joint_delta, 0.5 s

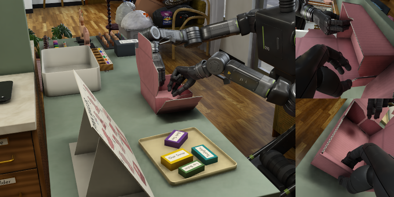R joints 82 22 -57 62 90 -85 -55, 608 -97 39, 1 -6 -100, 3 100 -6, 5, tips 14 37 123, 23 56 124, 6 57 124, -10 43 54, -22 42 50. L joints 66 43 -48 101 72 -51 -55, 616 129 84, 68 -6 -73, -5 99 -13, 17, tips 13 -31 124, 25 -62 125, 4 -64 124, -10 -42 58, -22 -40 53. Torso joints 183. Base. Camera 1069 1411 636, -24 -89 -39, -96 27 -3

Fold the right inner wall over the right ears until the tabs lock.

R501500503498505496503495t502510496i499496499m500496498r499499501l501500501 L579499542379735349498515t501508500i499492500m503494500r500501506l501501506 B500500500
